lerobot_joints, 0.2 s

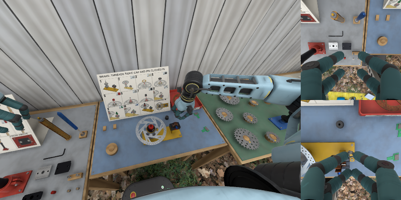R joints 98 65 -108 123 -93 79 -33, 399 -237 907, 1 0 -100, 0 -100 0, 7, tips 18 -11 131, 19 12 131, -19 8 131, -19 -6 131. L joints 148 80 -124 117 -72 107 -53, 369 351 1099, 0 0 -100, 0 -100 0, 24, tips 19 20 131, 19 -20 131, -19 -20 131, -19 20 131. Torso joints 686. Base. Camera 129 -16 1384, 64 -14 -76, -21 -98 0
{"right_j1.pos": 97.8, "right_j2.pos": 65.0, "right_j3.pos": -107.6, "right_j4.pos": 122.6, "right_j5.pos": -93.3, "right_j6.pos": 79.2, "right_j7.pos": -32.5, "right_grip.pos": 6, "right_thumb_x.pos": 18.3, "right_thumb_y.pos": -11.3, "right_thumb_z.pos": 130.9, "right_index_x.pos": 18.6, "right_index_y.pos": 11.6, "right_index_z.pos": 131.3, "right_middle_x.pos": -18.6, "right_middle_y.pos": 8.0, "right_middle_z.pos": 130.8, "right_ring_x.pos": -18.6, "right_ring_y.pos": -5.6, "right_ring_z.pos": 130.6, "left_j1.pos": 147.7, "left_j2.pos": 80.5, "left_j3.pos": -123.9, "left_j4.pos": 117.3, "left_j5.pos": -71.5, "left_j6.pos": 106.7, "left_j7.pos": -53.1, "left_grip.pos": 21, "left_thumb_x.pos": 18.6, "left_thumb_y.pos": 20.0, "left_thumb_z.pos": 131.3, "left_index_x.pos": 18.6, "left_index_y.pos": -19.7, "left_index_z.pos": 131.3, "left_middle_x.pos": -18.6, "left_middle_y.pos": -19.7, "left_middle_z.pos": 131.3, "left_ring_x.pos": -18.6, "left_ring_y.pos": 19.7, "left_ring_z.pos": 131.3, "t1.pos": 686.5, "forward.pos": 0.0, "left.pos": 0.0, "turn_left.pos": 0.0}

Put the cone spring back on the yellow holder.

{"right_j1.pos": 99.0, "right_j2.pos": 53.0, "right_j3.pos": -103.5, "right_j4.pos": 126.0, "right_j5.pos": -89.2, "right_j6.pos": 81.8, "right_j7.pos": -17.7, "right_grip.pos": 0, "right_thumb_x.pos": 18.3, "right_thumb_y.pos": -9.0, "right_thumb_z.pos": 130.1, "right_index_x.pos": 18.6, "right_index_y.pos": 7.9, "right_index_z.pos": 130.2, "right_middle_x.pos": -18.6, "right_middle_y.pos": 6.1, "right_middle_z.pos": 130.0, "right_ring_x.pos": -18.6, "right_ring_y.pos": -3.4, "right_ring_z.pos": 130.3, "left_j1.pos": 147.7, "left_j2.pos": 80.6, "left_j3.pos": -123.9, "left_j4.pos": 117.4, "left_j5.pos": -71.5, "left_j6.pos": 106.7, "left_j7.pos": -53.1, "left_grip.pos": 21, "left_thumb_x.pos": 18.6, "left_thumb_y.pos": 20.1, "left_thumb_z.pos": 130.8, "left_index_x.pos": 18.6, "left_index_y.pos": -20.1, "left_index_z.pos": 131.5, "left_middle_x.pos": -18.6, "left_middle_y.pos": -20.1, "left_middle_z.pos": 131.5, "left_ring_x.pos": -18.6, "left_ring_y.pos": 20.1, "left_ring_z.pos": 131.5, "t1.pos": 686.4, "forward.pos": 0.1, "left.pos": 0.0, "turn_left.pos": 0.0}
